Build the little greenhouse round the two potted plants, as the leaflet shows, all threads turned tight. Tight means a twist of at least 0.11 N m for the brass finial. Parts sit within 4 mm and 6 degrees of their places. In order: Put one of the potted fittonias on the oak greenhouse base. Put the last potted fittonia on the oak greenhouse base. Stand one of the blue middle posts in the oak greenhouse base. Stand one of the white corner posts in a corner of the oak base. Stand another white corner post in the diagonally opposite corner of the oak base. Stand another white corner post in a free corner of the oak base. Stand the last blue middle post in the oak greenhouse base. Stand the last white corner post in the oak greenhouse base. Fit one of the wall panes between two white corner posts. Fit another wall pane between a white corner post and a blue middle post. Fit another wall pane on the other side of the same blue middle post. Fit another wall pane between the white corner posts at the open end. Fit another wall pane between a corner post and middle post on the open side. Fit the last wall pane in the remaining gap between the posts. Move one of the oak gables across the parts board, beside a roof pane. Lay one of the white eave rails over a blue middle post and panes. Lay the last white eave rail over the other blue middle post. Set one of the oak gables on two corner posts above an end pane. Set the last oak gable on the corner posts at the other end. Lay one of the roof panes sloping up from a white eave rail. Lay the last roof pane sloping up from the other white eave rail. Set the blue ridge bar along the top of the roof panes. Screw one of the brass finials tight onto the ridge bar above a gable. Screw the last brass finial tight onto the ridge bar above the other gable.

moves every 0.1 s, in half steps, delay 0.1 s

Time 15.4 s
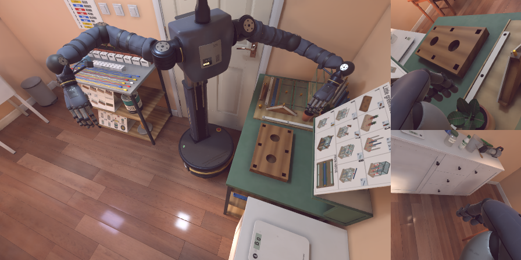C552 R378640386500600500546500411096t515488623i521606624m504606625r487607622l472604602e381598482 L653698435500600500579500562076t515498625i521408626m504408625r488407622l472406607e632646512

L501546502
L500544500
L500542500
L500538500
L500532500
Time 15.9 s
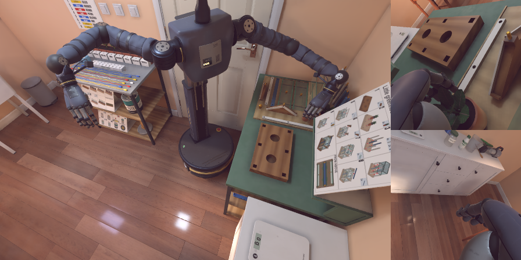C552 R378640386500600500546500411096t515488623i521606624m504606625r487607622l472604602e381598482 L653712435500600500579500562076t515498625i521408626m504408625r488407622l472406607e630651509

L500518500
L498506501
hold
Lt500502500i500504500m500505500r500505500l500511502
hold
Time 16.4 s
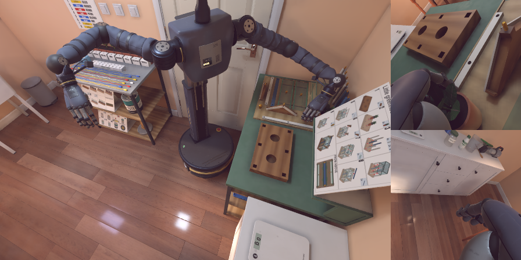C552 R378640386500600500546500411096t515488623i521606624m504606625r487607622l472604602e381598482 L653716435500600500579500562076t515498625i521408626m504408625r488407622l472406607e629653508

Lt500501500i500504500m500505500r500505500l500509501
Lt500501500i500504500m500505500r500505500l500506500
Li500504500m500505500r500505500l500506500
Li500504500m500505500r500505500l500506500
Lt500501500i500504500m500505500r500505500l500506500
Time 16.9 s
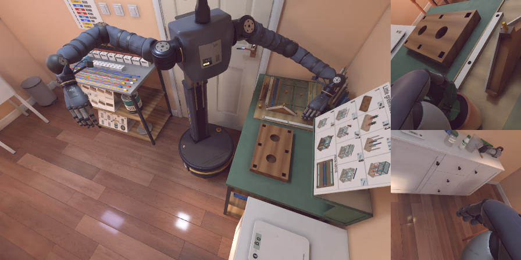C552 R378640386500600500546500411096t515488623i521606624m504606625r487607622l472604602e381598482 L653716435500600500579500562071t515500625i521414626m504416625r488415622l472421609e629653508

Li500504500m500505500r500505500l500506500
Li500505500m500505500r500505500l500506500
Lt500501500i500505500m500505500r500505500l500506500
Li500505500m500505500r500505500l500505500
Li500501500m500501500r500505500l500502500
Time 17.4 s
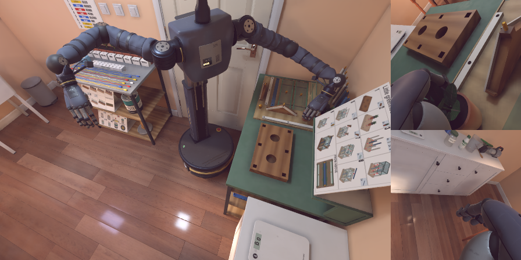C552 R378640386500600500546500411096t515488623i521606624m504606625r487607622l472604602e381598482 L653716435500600500579500562065t515501625i521420626m504422625r488422622l472429609e629653508

Lt500493501i500502500r500503500l500494500
Lt500486501i500506499m500502499
Lt501482501i500509499m500504499
Lt501488500i500509498
L500496500t500492499i500512498m500506499r500504500l500503500
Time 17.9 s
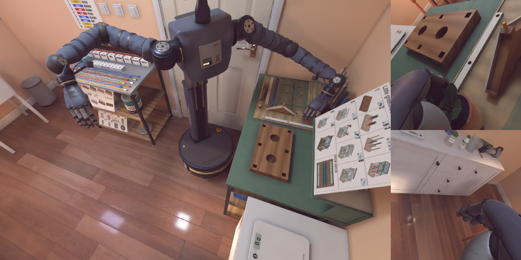C552 R378640386500600500546500411096t515488623i521606624m504606625r487607622l472604602e381598482 L653716435500600500579500562050t515490626i521425625m504426625r488427622l472426609e629653508

L502490499t500492498i500515497m500508499r500506500l500506500
L502482499t500489498i500516497m500509499r500508500l500508500
L500480500t500485498i499515497m500508499r500507500l500507500
L498484501
L500492500t501483498m500505499
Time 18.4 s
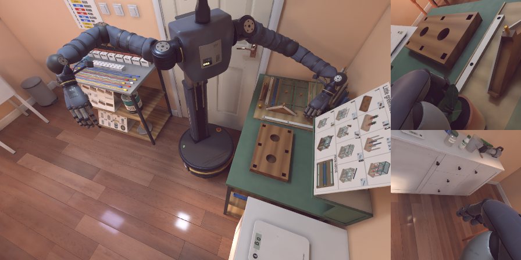C552 R378640386500600500546500411096t515488623i521606624m504606625r487607622l472604602e381598482 L653713435500600500579500562045t515490625i521430625m504432625r488435622l472434609e629652509

hold
hold
hold
L493482501
L482462500
